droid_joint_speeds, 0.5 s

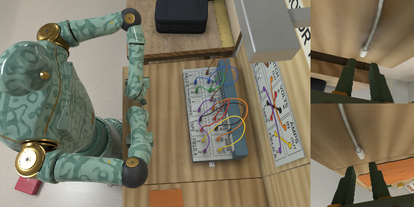R joints 104 14 -125 111 132 -125 51, 381 -200 53, -2 -70 -72, 100 -2 -1, 23. L joints 104 15 -126 112 130 -125 53, 380 205 51, 0 70 -72, -100 -1 -1, 23. Torso joints 282. Base. Camera 513 -391 1109, -5 39 -92, 100 -6 -8

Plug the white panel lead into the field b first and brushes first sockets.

[-0.04, 0.01, -0.02, -0.02, -0.04, 0.00, -0.02, 0.79, -0.04, 0.00, -0.02, -0.04, -0.03, 0.00, -0.02, 0.79, 0.000, 0.000, 0.000, 0.000]
